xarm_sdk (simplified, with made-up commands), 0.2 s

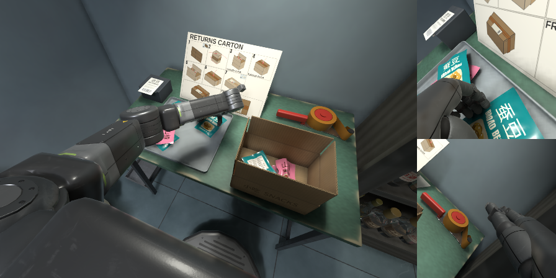R 427 -363 1041, 27 7 -96, 93 25 28, 30, tips 56 104 75, 27 144 97, 4 154 102, -17 145 98, -40 123 85. L 584 229 783, 7 -1 -100, -25 -97 0, 65, tips 15 -7 124, 21 -87 125, 4 -87 125, -12 -88 121, -28 -89 109. Base. Head 22 53. Camera 71 26 1400, 54 23 -81, 38 -92 -1
right.set_servo_cartesian([426.8, -362.6, 1040.8, 163.7, -0.1, 105.1])
right.set_gripper_position(266)
right.move_thumb(55.7, 103.7, 74.7)
right.move_index(26.5, 143.9, 96.8)
right.move_middle(4.3, 153.6, 102.0)
right.move_ring(-17.4, 144.8, 97.6)
right.move_little(-39.6, 122.5, 84.9)
left.set_servo_cartesian([583.6, 229.4, 783.1, -179.7, -4.0, -14.5])
left.set_gripper_position(572)
left.move_thumb(14.8, -7.2, 124.4)
left.move_index(20.8, -86.6, 125.4)
left.move_middle(3.8, -87.0, 125.3)
left.move_ring(-12.4, -87.5, 121.4)
left.move_little(-27.7, -89.4, 108.8)
base.move(0.0, 0.0, 0.0)
head.move(22.4, 53.0)

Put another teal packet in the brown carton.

right.set_servo_cartesian([426.8, -362.6, 1040.8, 163.6, 0.0, 105.1])
right.set_gripper_position(263)
right.move_ring(-17.4, 144.9, 97.5)
left.set_servo_cartesian([583.7, 229.5, 780.3, -179.8, -4.0, -14.5])
left.set_gripper_position(574)
left.move_thumb(14.9, -7.1, 124.4)
left.move_index(20.8, -86.5, 125.4)
left.move_middle(3.8, -87.1, 125.3)
left.move_ring(-12.4, -86.9, 121.4)
base.move(-0.1, -0.1, 0.0)
head.move(22.4, 52.9)
